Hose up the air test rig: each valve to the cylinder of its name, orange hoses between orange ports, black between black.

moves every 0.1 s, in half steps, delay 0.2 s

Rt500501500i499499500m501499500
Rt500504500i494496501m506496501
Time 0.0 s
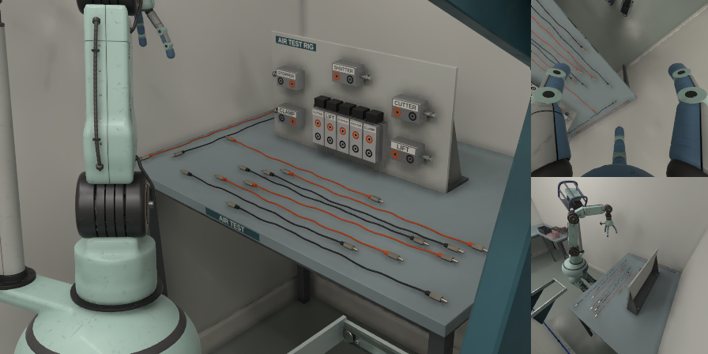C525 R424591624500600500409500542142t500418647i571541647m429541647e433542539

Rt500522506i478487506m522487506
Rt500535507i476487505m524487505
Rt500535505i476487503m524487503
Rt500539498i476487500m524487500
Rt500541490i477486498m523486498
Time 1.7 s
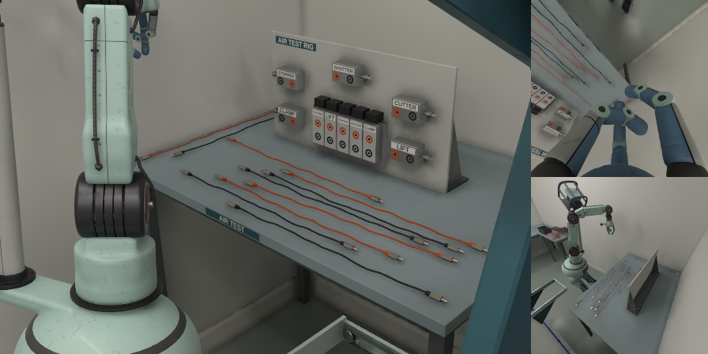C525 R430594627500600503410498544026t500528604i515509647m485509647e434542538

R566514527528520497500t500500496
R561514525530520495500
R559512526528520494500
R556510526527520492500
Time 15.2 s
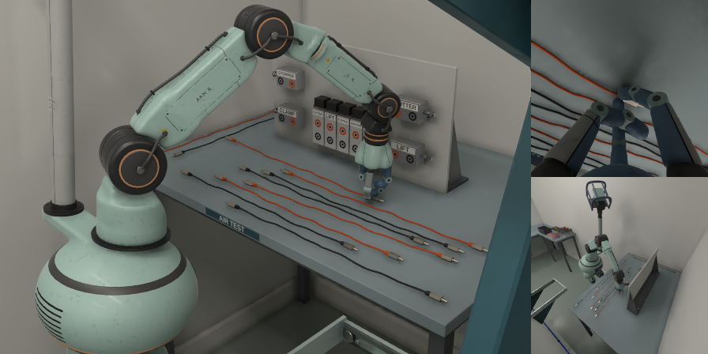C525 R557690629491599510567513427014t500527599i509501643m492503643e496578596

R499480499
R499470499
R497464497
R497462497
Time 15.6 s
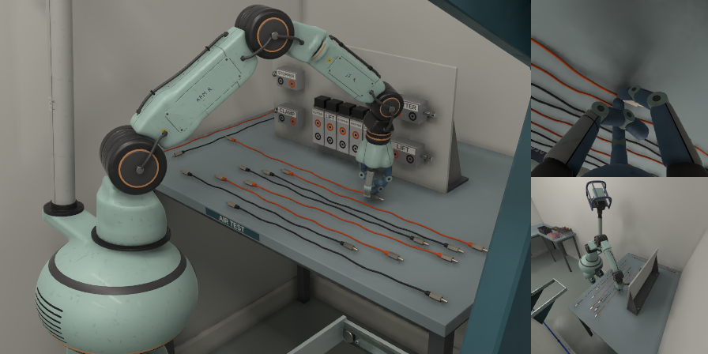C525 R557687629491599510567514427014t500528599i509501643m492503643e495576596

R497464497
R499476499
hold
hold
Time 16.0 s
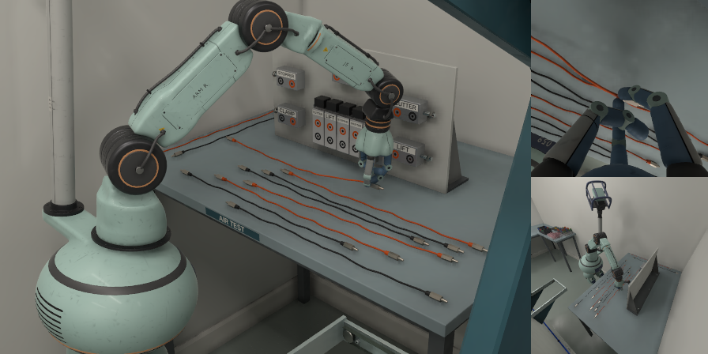C525 R556679628491599510567514427014t500528599i509501643m492503643e492572594

hold
R499488499499484499500
R497476500497468497500
R497472500496464496500
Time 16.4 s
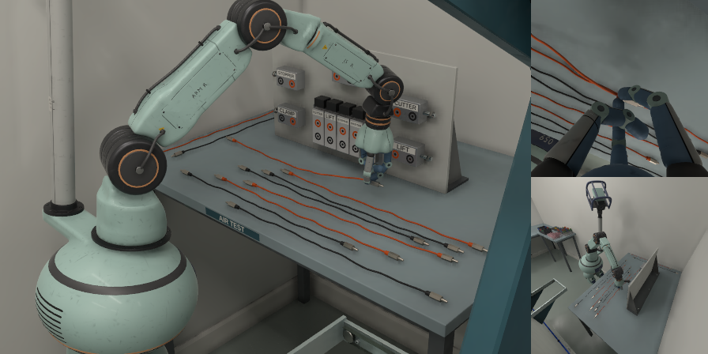C525 R556677628491599509570513430014t500528599i509501643m492503643e492572594

R499476501496464496500
R499478501497464497500
R497480503498464496500
R499482504497464494500
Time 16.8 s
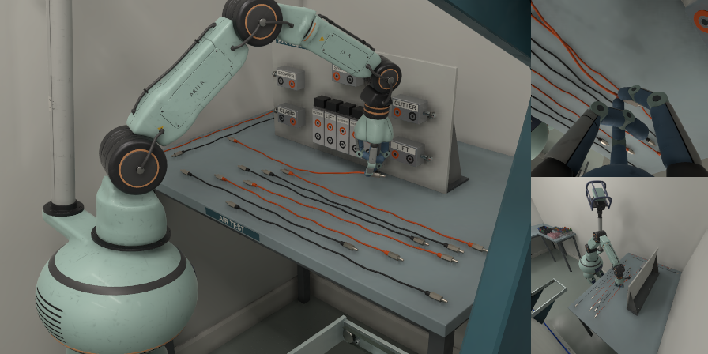C525 R556672628492600504587510452014t500528599i509501643m492503643e490570595

R500482506497464494500
R502482507498464496500
R502484507498464496500
R502486510498464496500
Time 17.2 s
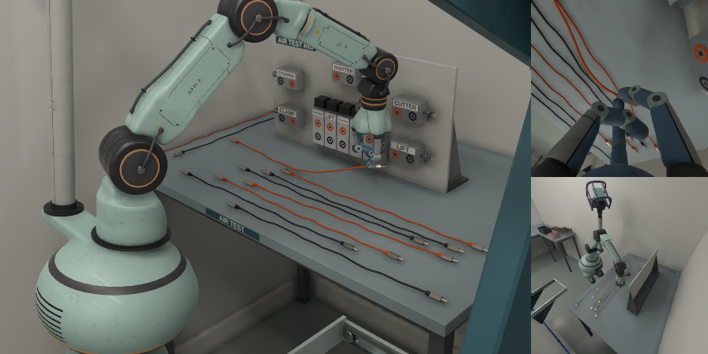C525 R556668629495600501597505478014t500527599i509501643m492503643e488568596

R503488511500464494500
R505492513500464494500
R503494514500464494500
R506496514501466496500
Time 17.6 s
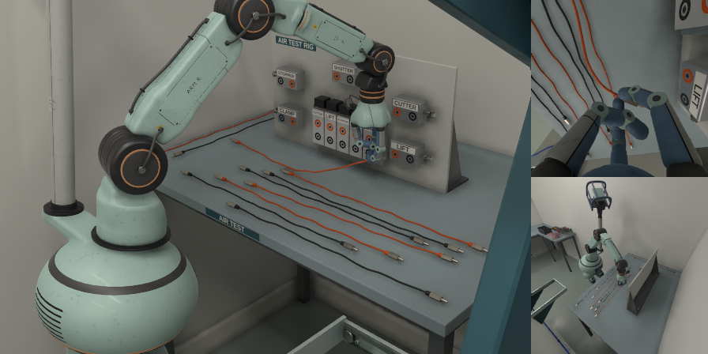C525 R556665631499600500600501506014t500528599i509501643m492503643e486567597

R507498515501464496500
R509504517501464496500
R509508517501464496500
R510512515503464494500
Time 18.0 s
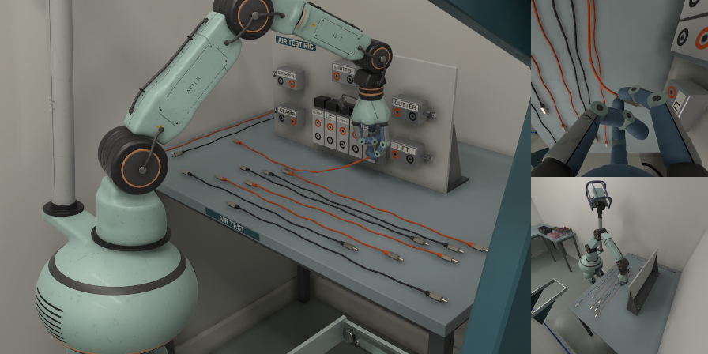C525 R558665635502600501594498533014t500527599i509501643m492503643e486568598

R512514514503466494500
R513518515501470496500
R516522518503478497500
R516522515501488499500
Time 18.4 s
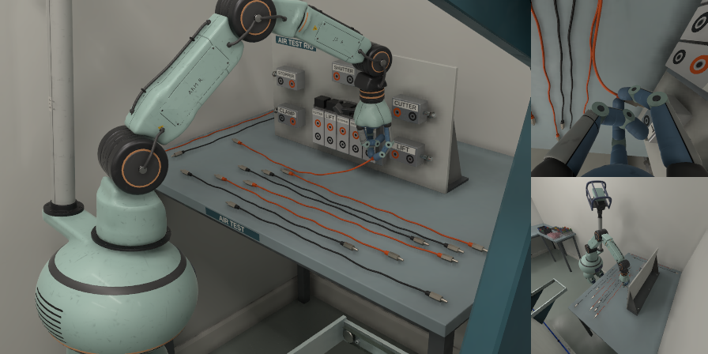C525 R561668638505600503583494556014t500528599i509501643m492503643e487570599

R512518511
R506510506
hold
hold
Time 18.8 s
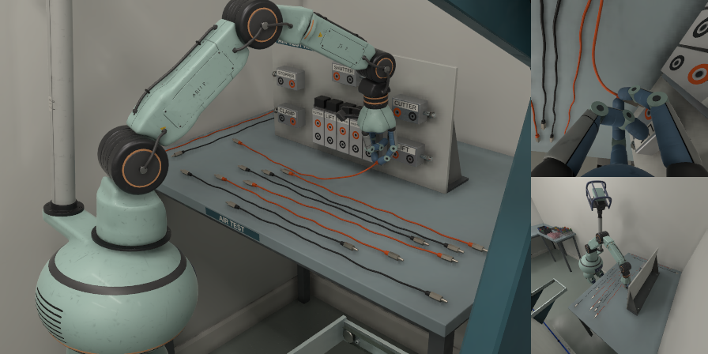C525 R563672641506600504579493560014t500528599i509501643m492503643e490573601

R500500500
R503500500t500501503
R511496500501500499500t500500501
R518492501503502497500t500500499
R516496501t500500499
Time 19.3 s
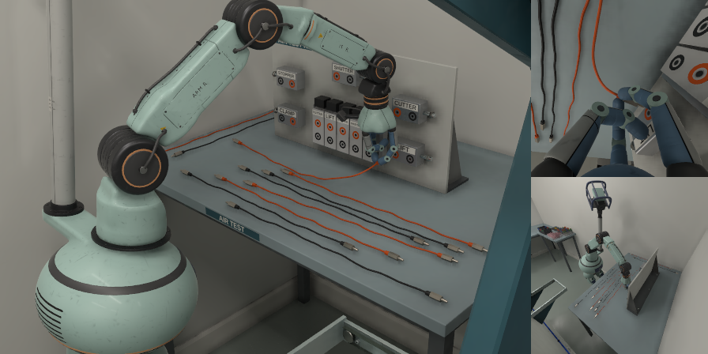C525 R564672641506600504580493560014t500528601i509501643m492503643e490574601

R510502501
R509504503
R509506503
R508506500
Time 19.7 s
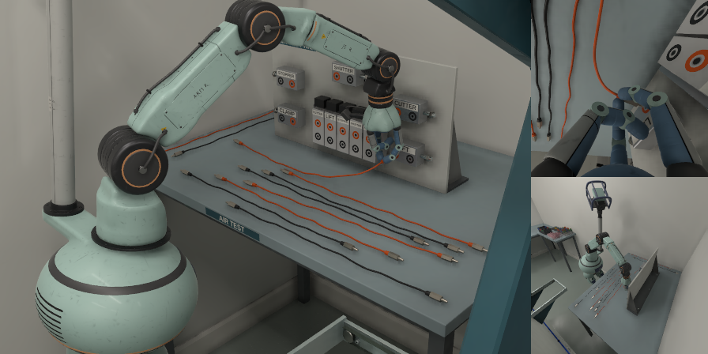C525 R567671641507600505580491559015t500528600i509501643m492503643e492575601

R508506500
R507504501
R507502504
R506498506500500497500
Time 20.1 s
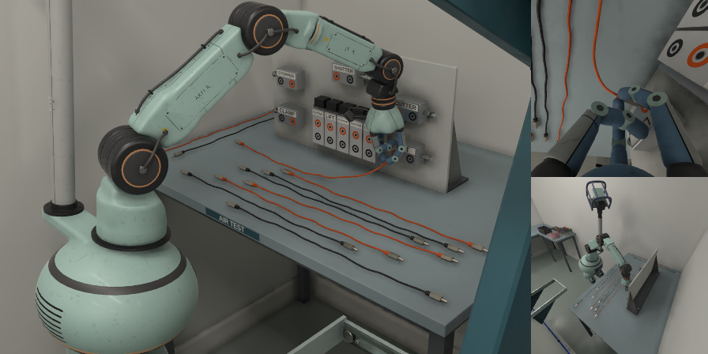C525 R569673641507600505580491559015t500528600i509501643m492503643e493577601

R504496507501500496500
R502494507507500493500
R502492504510500490500
R502490504508500488500
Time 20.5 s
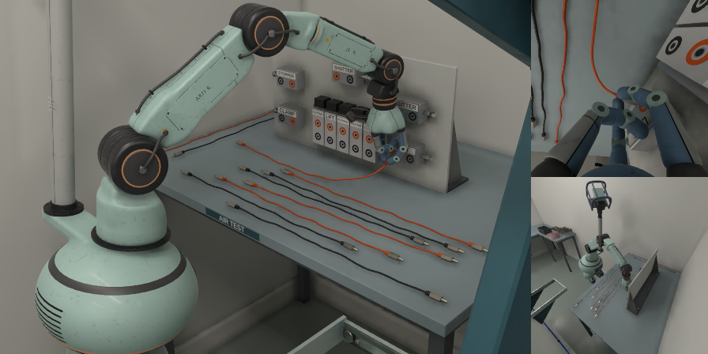C525 R569672642509599506580489559014t500528600i509499642m492502643e493576601

R502490504508500488500
R502490504508500488500
R502490504508500488500
hold
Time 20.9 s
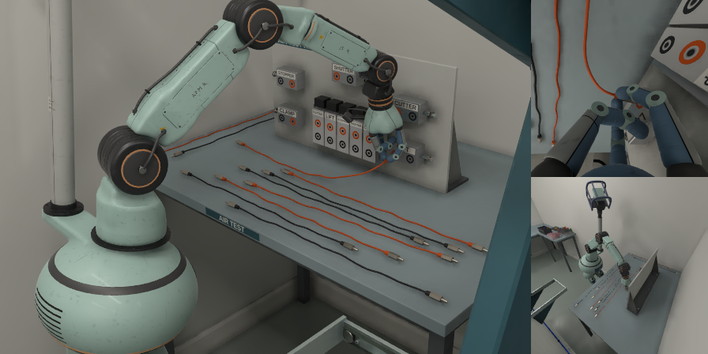C525 R569671643517598513579479558015t500528600i509498642m491500642e489571599

hold
hold
R501498501
hold
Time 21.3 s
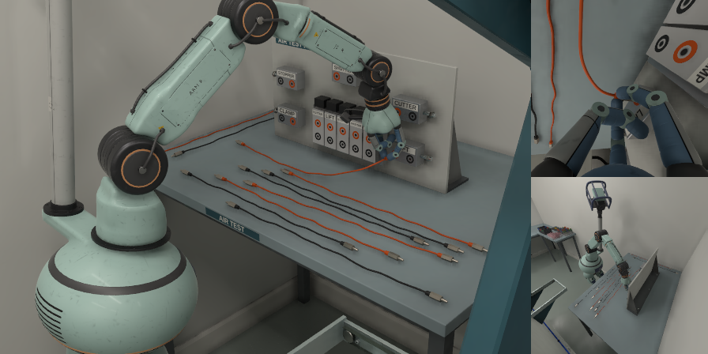C525 R569670643520597515578475558015t500528600i509498642m491500642e488570598

R501498501501500496500
R501500501510500487500
R503498503517500480500
R504496504514500480500
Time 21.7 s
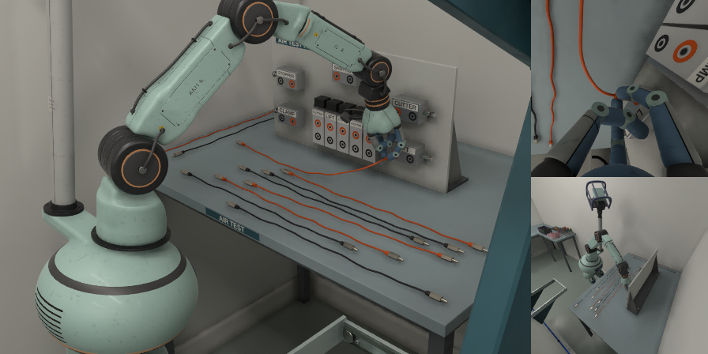C525 R569670643522596516577472557015t500528600i509498642m491500642e487568598

R504496504508500486500
R506498506
hold
hold
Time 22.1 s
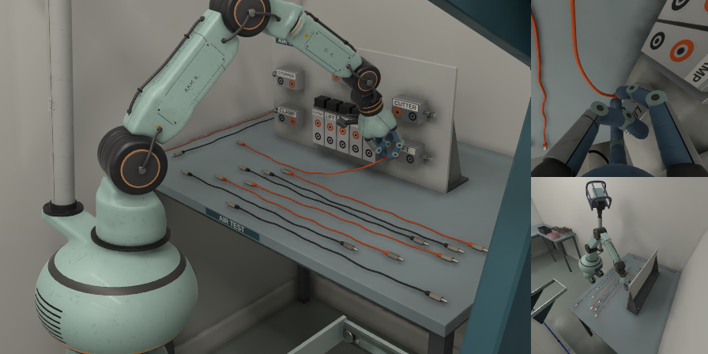C525 R570670643533591524573459554015t500528600i510497642m491499642e484565596

hold
R509500505504500496500
R513500507506500494500
R514498508504500493500
R514498511
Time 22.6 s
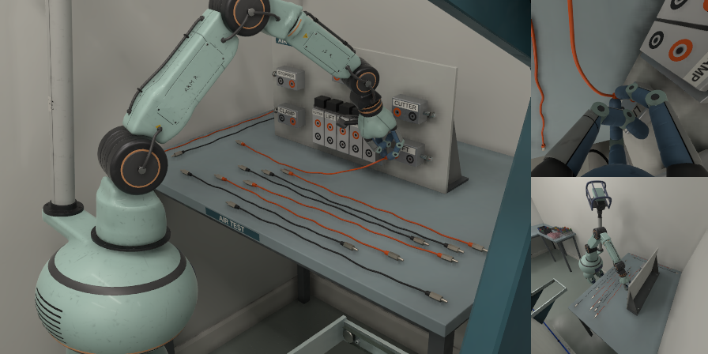C525 R570670644534591525573457554016t500528600i510495641m491497641e484565596

R512498511503500497500t500500501
Rt500500502i486509496m514507496
Rm514508496
Ri487510497m510507498
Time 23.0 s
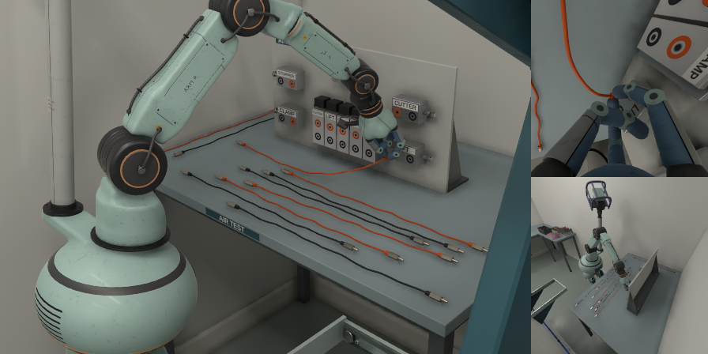C525 R571670644536590527572455553018t500528600i509492640m490494640e484565596

Rt500500499i490508498
R506500503500500500500t500500498
R501502499499500501500
R497502497499500501500
R494502494499500501500
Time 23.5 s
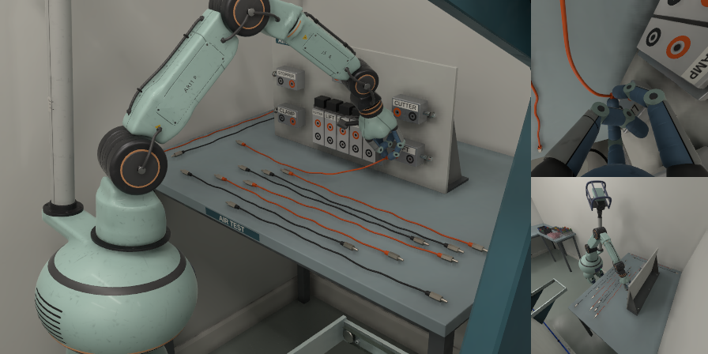C525 R571670644535590526572456554018t500528600i509493640m491495640e484565596

R491502492497500503500
R493502490497500503500
R494502492t500500502i489501495
R496500496i488500494m510499495
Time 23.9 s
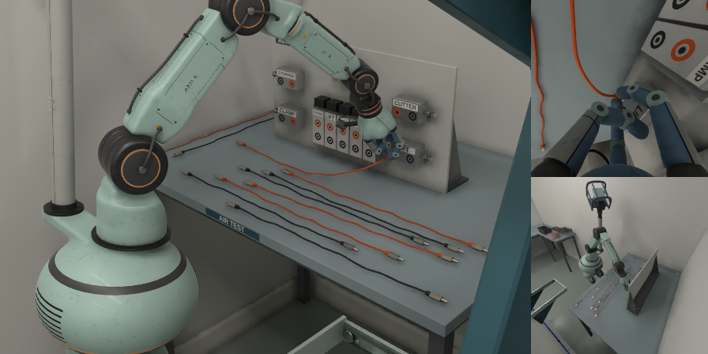C525 R569670643533591525573459555015t500528600i510500643m491502643e484565596

Ri488500494m510499495
Rt500500499i488501495
Rt500500498i488502495m511500495
Ri506504499m494504499
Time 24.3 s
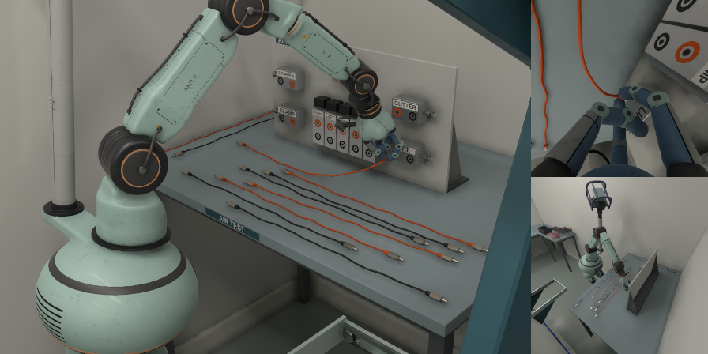C525 R569670642533591524573459555016t500528601i510502644m492505643e483564595

Ri507504499m493504499
Ri508503499m492503499
Rt500500501i508504501m492503501
Rt500500502i502503503m497501503
Ri498502503m501500503
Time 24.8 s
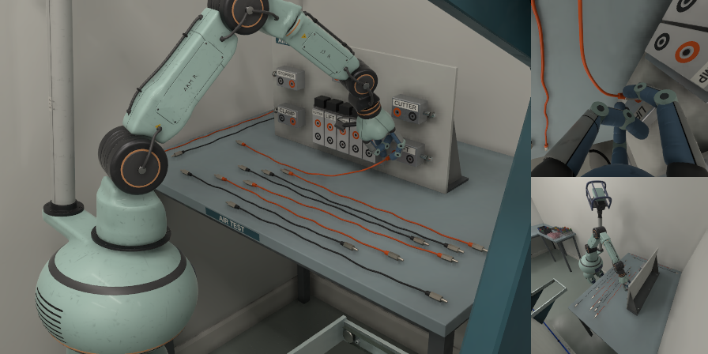C525 R569670642533591524573459555027t500528600i518506643m484509642e483564595

Rt500500502
Ri497500501m502499502
hold
hold
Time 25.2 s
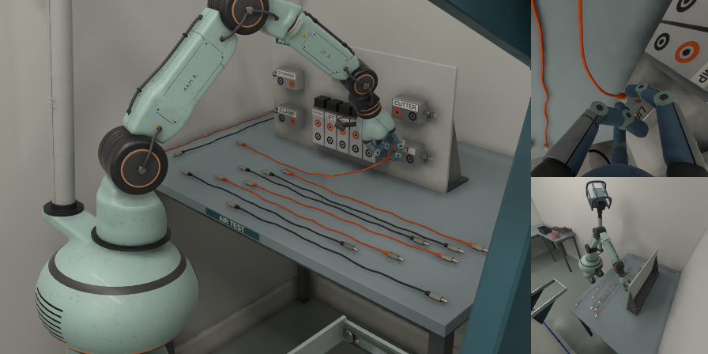C525 R569670642533591524573459555027t500528603i516508646m485509646e483564595

hold
R497502497500494500500
R493506493501486499500
R490508490503482497500
R491506492503484497500
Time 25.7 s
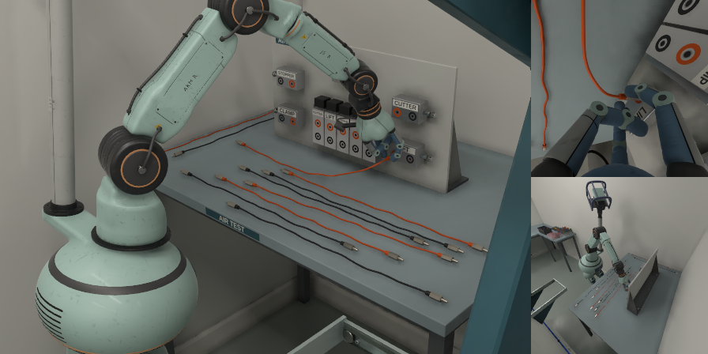C525 R568671641532591527570458558026t500528603i516508646m485509647e483564595

R494502494503490497500
R497502497
R500502500500500500500
hold
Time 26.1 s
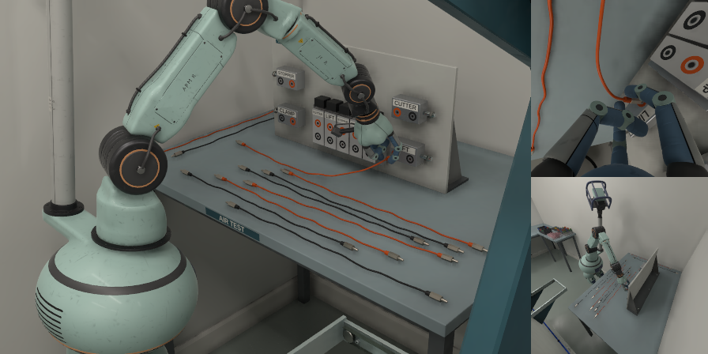C525 R567672640532590531564456563026t500528603i515508646m485509647e483563593

hold
Ri493497500m507496500
Ri487493494m513492493
Ri486493493m514492492
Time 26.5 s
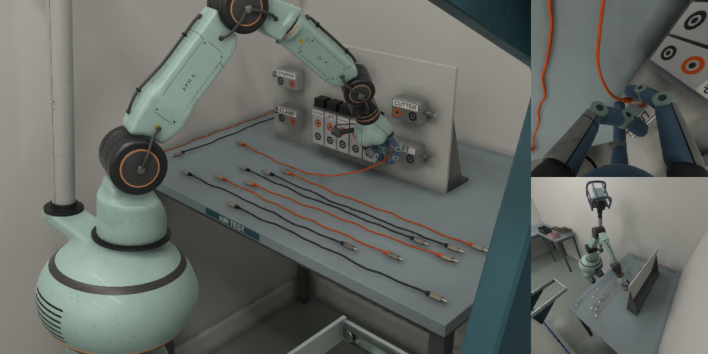C525 R567672640532590531564456563025t500528603i515508646m486508647e483563593

Ri486492491m514492491
Ri486493491m514493491
Ri486494491m514494491
Rt500500498
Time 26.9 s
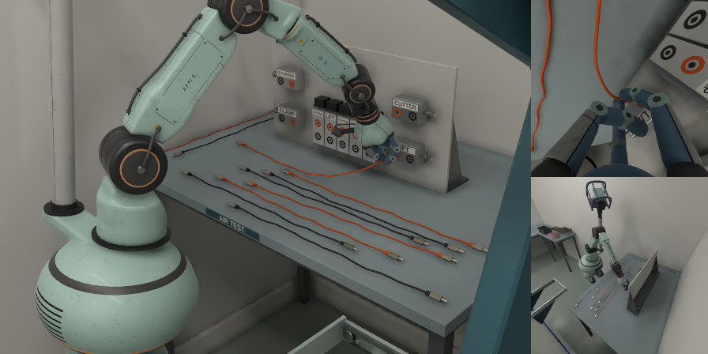C525 R567672640532590531564456563014t500528603i508503643m492503643e483563594

Rt500500497
Rm514494490
Ri486494491
hold
Rt500500501i486494491
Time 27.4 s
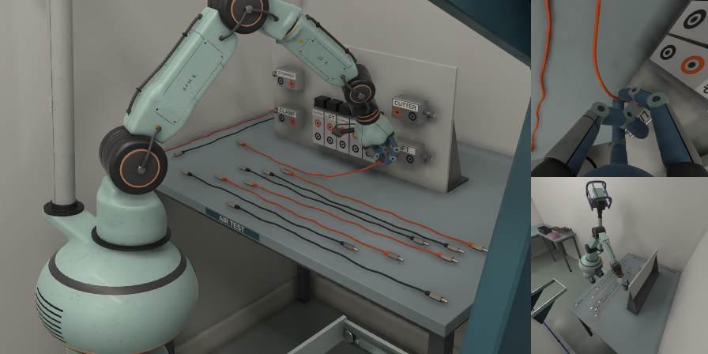C525 R567672640532590531564456563013t500528600i508502643m492502643e483563594

hold
R500498500t500500502m514495491
R503496506t500500502i486495491m514495491
R507496510
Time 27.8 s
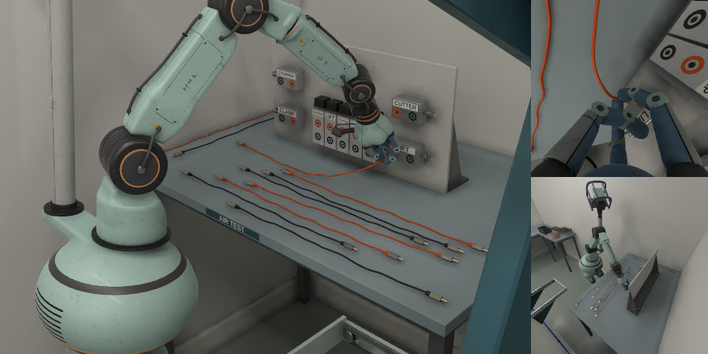C525 R567672640532590531564456563013t500528601i508501643m492501643e483563594

R512498511t500500498i487497492
R513500512m513499493
R514500514i488501494m512501494
R516500515i489503496m511503496
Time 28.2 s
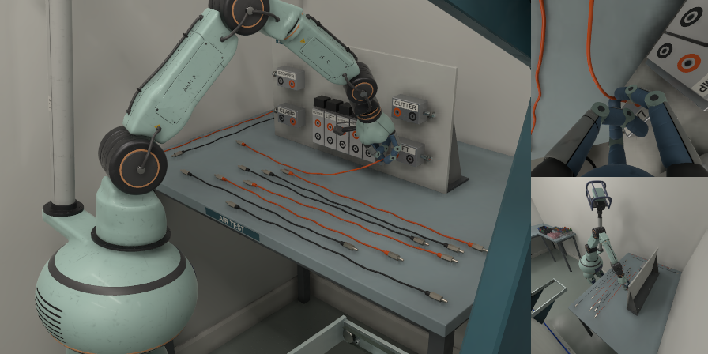C525 R568671642531590530564456563015t500528601i508495640m492495640e484565594

R517500517i490505497m510505497
R519500518
R520502519
R516502515
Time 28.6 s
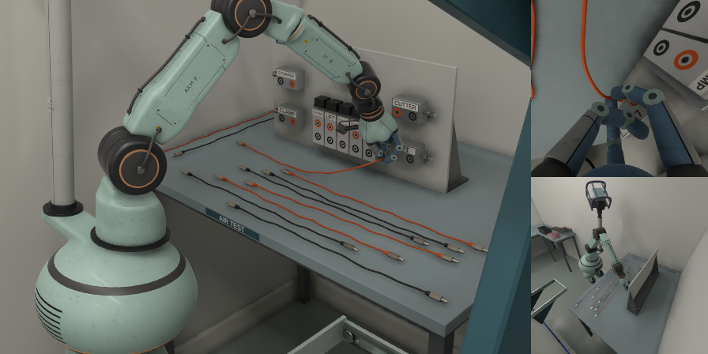C525 R570671644531590530565457563020t500528600i508490638m492489638e486566595

hold
Rt500500502
Rt500499500
Rt500499499
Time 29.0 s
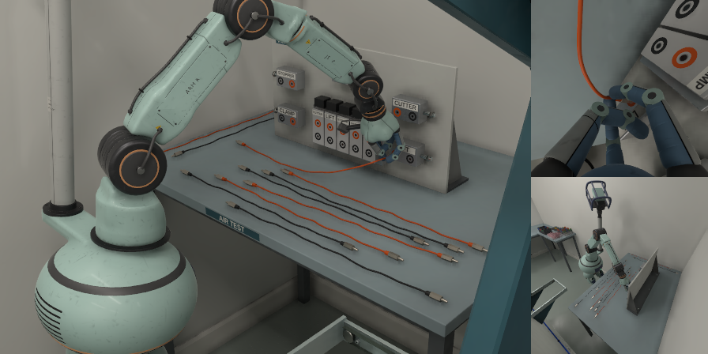C525 R571671645531590530565457563022t500528601i508488637m492488637e486567596

R503500503
R494500494
R490500490
R490498490
R490498490t500501501
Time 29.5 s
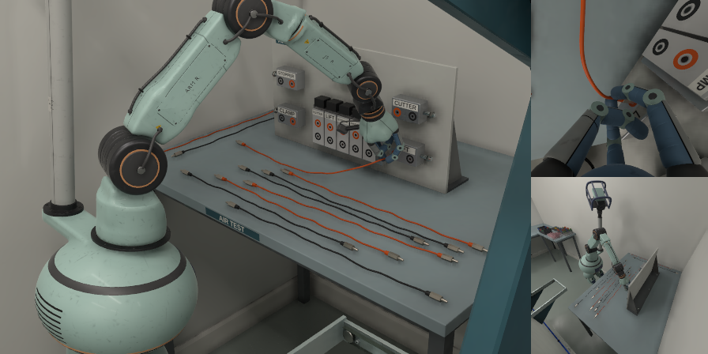C525 R570671644532590531564456563016t500527599i508493640m492493640e485565595

R491498492t500501502i489500494m511500494
R493498493t500501503m510499495
Rm511497493
Rt500500499i489496493
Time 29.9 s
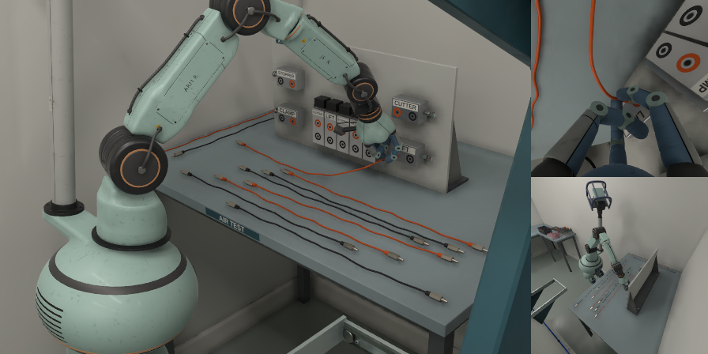C525 R568671642532590531564456563013t500528601i508500642m492500642e484564594

Rt500499497
Ri506507504m494507504
Ri507508504m493508504
Ri510510505m490511505
Rt500500501
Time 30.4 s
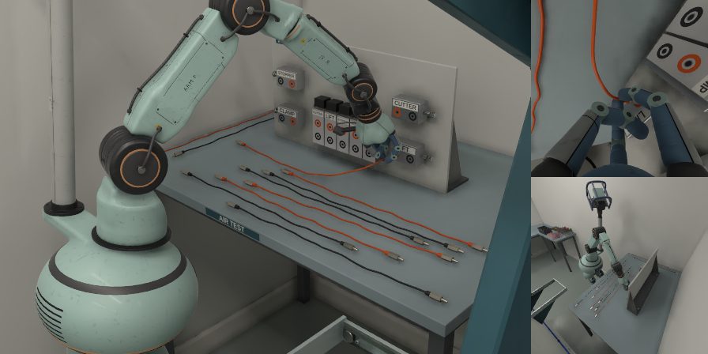C525 R568671642532590531564456563018t500527599i511505644m489505645e484564594

Ri502502501m497502501
Rt500501502i499499500m501499500
Rt500501502m502497499
Rt500501502
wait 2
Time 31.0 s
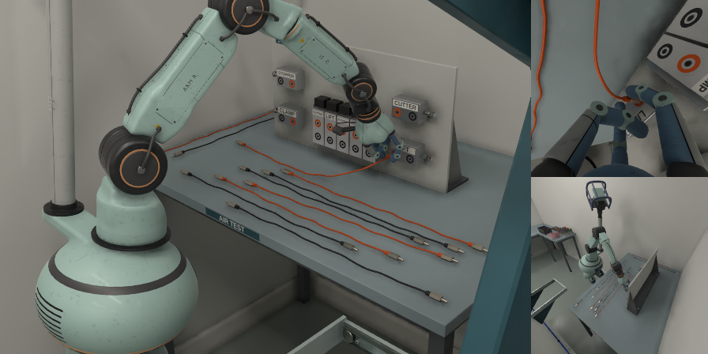C525 R568671641532590531564456563027t500528602i515509647m485509647e484564594

R496488496
R488474489
R476464485
R464460482500498500500
R450458483497488503500
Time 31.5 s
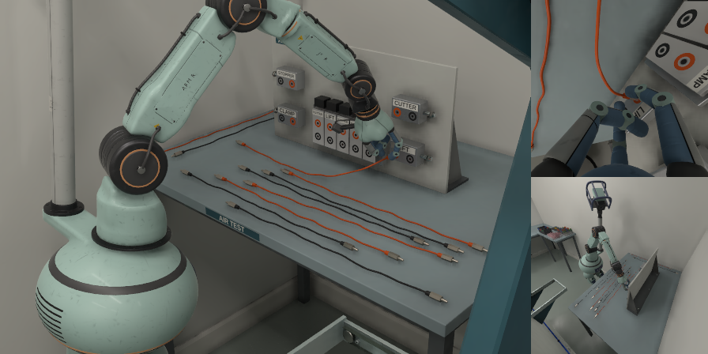C525 R566668640532590531564456563027t500529602i515509647m485509646e480560592

R440462487494476506500
R438470496493468507500
R444478504492464506500
R448484511492464506500
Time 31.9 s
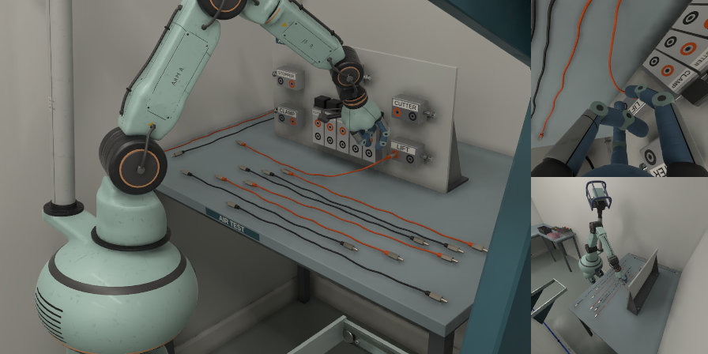C525 R554659637526591532557459571027t500529602i515509647m485509646e471553588

R451488514492464506500
R452492515492466506500
R455494518490466504500
R458496521492464503500
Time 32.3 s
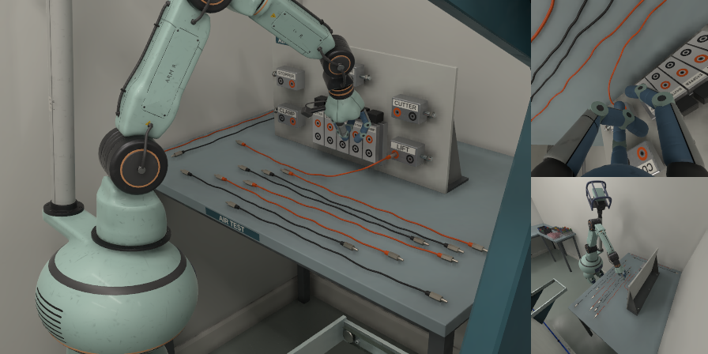C525 R542656639514594532537465586026t500529602i515509647m485509646e467551588

R459498522492464503500
R459498522490466502500
R461498524490466502500
R462500525490466502500
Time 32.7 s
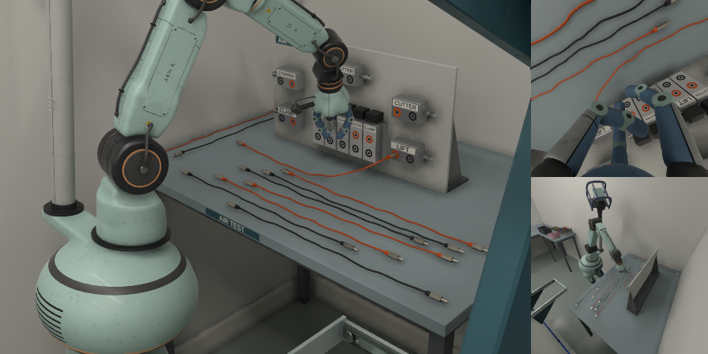C525 R532655643504596527512472595027t500529602i515509647m485509646e465550589

R462504528492466500500
R462506528492466500500
R462506528492466500500
R464506529493464499500
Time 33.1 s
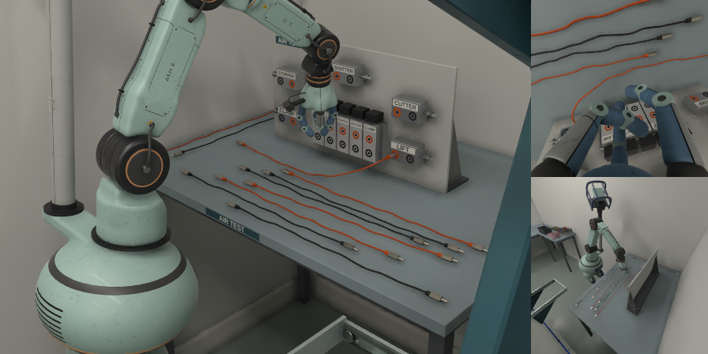C525 R524655649498598521487479597027t500529602i515509647m485509646e464551592

R463508531491466497500
R458512532491466497500
R460514533491466497500
R460516536493464496500
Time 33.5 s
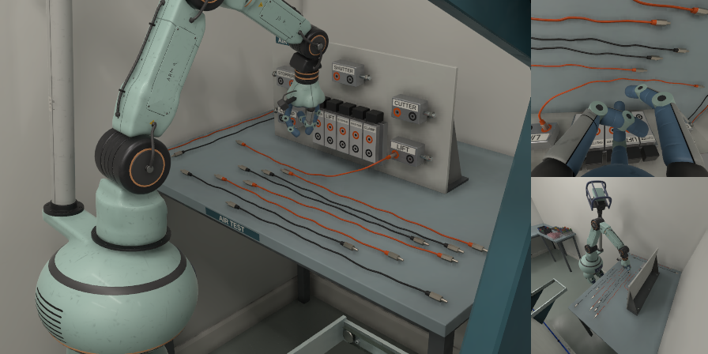C525 R515657655495599513461486591027t500529602i515509647m485509646e463552597

R457520539493464496500
R454530539493466496500
R457536539494470494500
R467542532496480496500
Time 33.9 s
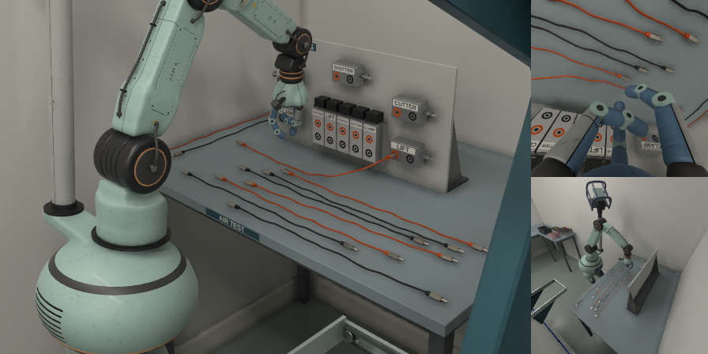C525 R506661663495600505438493578027t500529602i515509647m485509646e461554603

R476542522499490499500
R485538513
R493530507
R499518501
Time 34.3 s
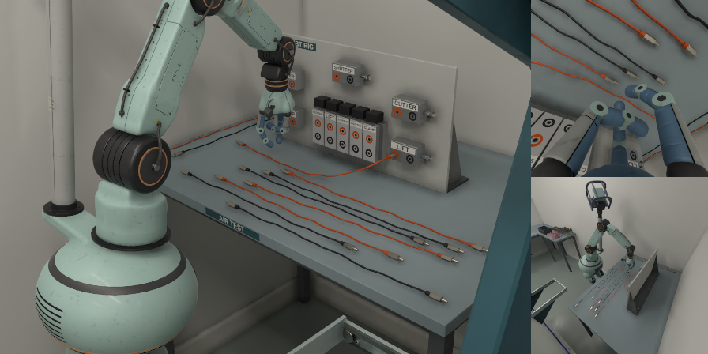C525 R499670669497600502428497569026t500529602i515509647m485509646e462558609

R500506500
hold
hold
R496514493
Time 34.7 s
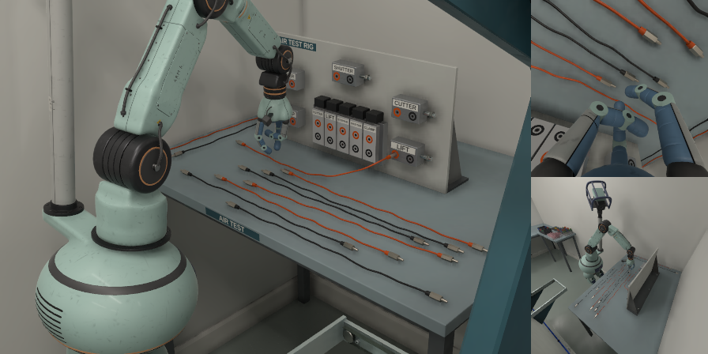C525 R498673669497600502428496569027t500529602i515509647m485509646e462558610

R493530487
R494540486500502500500
R493546487
R494546492500502500500
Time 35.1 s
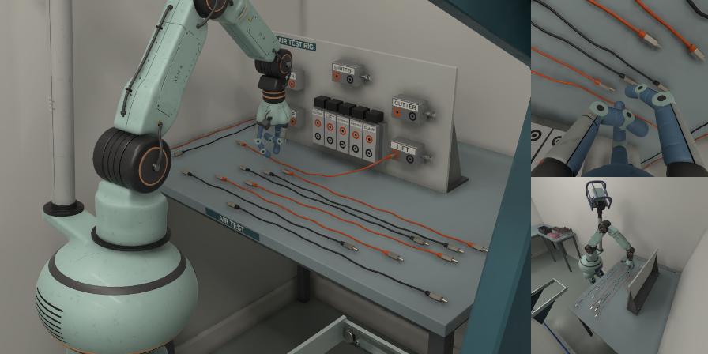C525 R497677667497600502428496569026t500529602i515509647m485509646e463559610

R497538494
R500530497
R499524499
R500516500
